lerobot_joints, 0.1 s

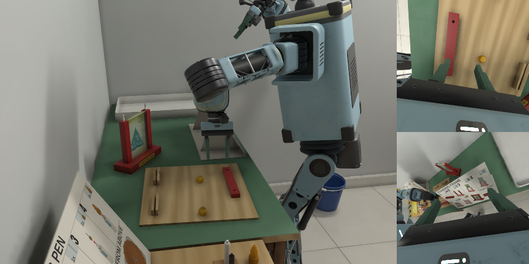R joints 76 64 -24 131 -77 81 43, 375 -210 466, 39 63 -68, 48 -76 -43, 110. L joints 97 68 -121 137 65 -86 14, 228 342 100, -16 27 -95, 88 48 -1, 57. Torso joints 495. Base. Camera -233 1371 652, 43 -82 -38, -89 -46 -1
{"right_j1.pos": 75.7, "right_j2.pos": 64.1, "right_j3.pos": -24.4, "right_j4.pos": 130.7, "right_j5.pos": -76.5, "right_j6.pos": 80.8, "right_j7.pos": 42.7, "right_grip.pos": 100, "left_j1.pos": 97.2, "left_j2.pos": 67.8, "left_j3.pos": -121.2, "left_j4.pos": 137.4, "left_j5.pos": 65.3, "left_j6.pos": -85.6, "left_j7.pos": 13.8, "left_grip.pos": 52, "t1.pos": 495.2, "forward.pos": 0.0, "left.pos": 0.0, "turn_left.pos": 0.0}

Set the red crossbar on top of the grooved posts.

{"right_j1.pos": 75.7, "right_j2.pos": 64.1, "right_j3.pos": -24.5, "right_j4.pos": 130.7, "right_j5.pos": -76.5, "right_j6.pos": 80.8, "right_j7.pos": 42.7, "right_grip.pos": 100, "left_j1.pos": 92.3, "left_j2.pos": 68.2, "left_j3.pos": -123.5, "left_j4.pos": 140.5, "left_j5.pos": 60.1, "left_j6.pos": -86.8, "left_j7.pos": 21.7, "left_grip.pos": 52, "t1.pos": 495.2, "forward.pos": 0.1, "left.pos": -0.1, "turn_left.pos": 0.0}
